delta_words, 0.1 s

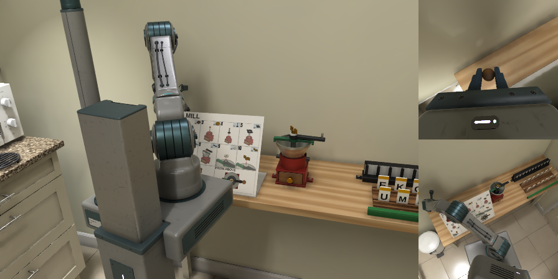R -139 575 1547, 38 88 28, 70 -8 -71, 27. Base. Camera 727, -3 39 92, 100 6 0

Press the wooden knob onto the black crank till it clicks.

R right 51 up 28 near 18 ccw 4 tipright 1 close 10 B500500500
